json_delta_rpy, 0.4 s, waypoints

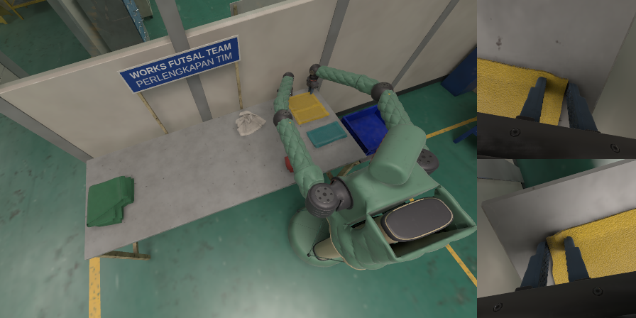R 1013 -292 815, -7 0 -100, -100 3 7, 22. L 1021 -72 814, -7 0 -100, 100 -2 -7, 28. Base. Camera -75 601 2160, 46 -7 -88, -33 -94 -9

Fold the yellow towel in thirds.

{"right": {"position": {"x": -4.0, "y": -0.7, "z": -3.4}, "rotation": {"roll": -0.2, "pitch": 0.7, "yaw": 0.0}, "grip": 0.10}, "left": {"position": {"x": -4.3, "y": 0.1, "z": -1.7}, "rotation": {"roll": 0.1, "pitch": 0.5, "yaw": 0.0}, "grip": 0.19}, "base": {"forward": -0.2, "left": -0.1, "turn_left": 0.0}}
